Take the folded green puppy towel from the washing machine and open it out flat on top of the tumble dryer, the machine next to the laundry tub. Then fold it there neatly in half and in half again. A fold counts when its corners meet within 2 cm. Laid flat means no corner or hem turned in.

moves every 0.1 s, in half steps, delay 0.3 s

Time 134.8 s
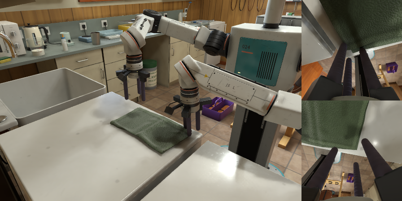C528 R483604452501600500404501472073e501534549 L538623413510599501439505579037e618579368

L503500508500478500500
L504498506500478500500
L503498503500486500500
hold
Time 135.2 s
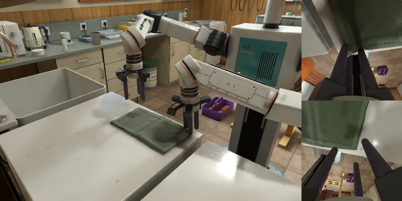C528 R483605452501600500404501472073e501534549 L539623414510599503427505568032e618577368

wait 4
L503500499
hold
hold
R513510499494500495488 L503498499495498498500e490498507
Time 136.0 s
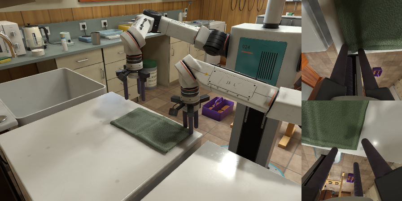C528 R483604452501600500404501472073e501534549 L539623415510599503421506561032e618575367

R527524499488500488466 L503496499487498494500e479482512
R537538497480500480500 L502496501480500491500
R542546495478500477466 L502494501475500491500
R532548497483500484500 L503494499483500494500
R519542497493500492500 L503498499493500497500
